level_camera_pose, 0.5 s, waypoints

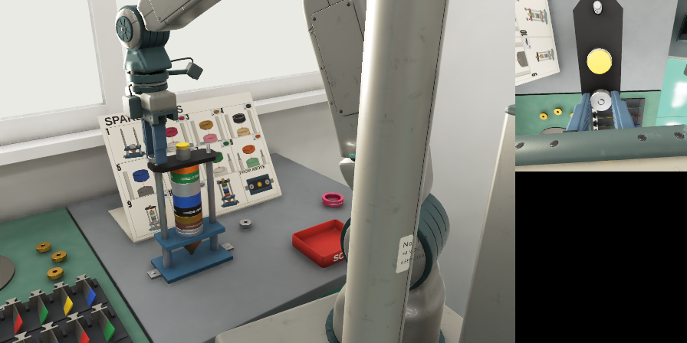R -191 286 774, 0 100 -1, 61 0 -79, 27. Camera 541, -1 39 92, 100 1 0
R452572444500600499561500421027

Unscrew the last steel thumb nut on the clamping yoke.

R452572444500600500599500490000
